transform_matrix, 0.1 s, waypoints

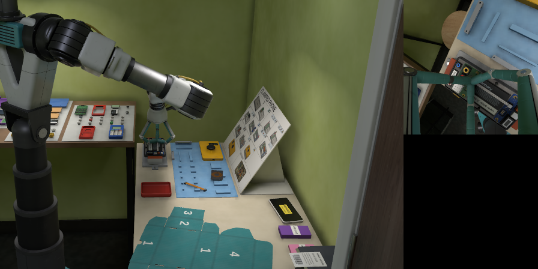R 533 -99 829, 25 19 -95, -74 -60 -31, 0, tips 0 -6 167, 4 3 168, -5 3 167. Base. Camera -912 -1261 1677, 77 50 -39, 56 -82 4
matrix: 0.625 -0.739 0.253 0.533 -0.781 -0.596 0.187 -0.099 0.012 -0.314 -0.949 0.829; gripper: 0.000; thumb: 0.000 -0.006 0.167; index: 0.004 0.003 0.168; middle: -0.005 0.003 0.167
base: 0.000 0.000 0.000

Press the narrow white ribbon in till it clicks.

matrix: 0.634 -0.731 0.253 0.533 -0.774 -0.602 0.198 -0.099 0.007 -0.321 -0.947 0.835; thumb: 0.000 -0.003 0.166; index: 0.001 0.001 0.166; middle: -0.002 0.001 0.165
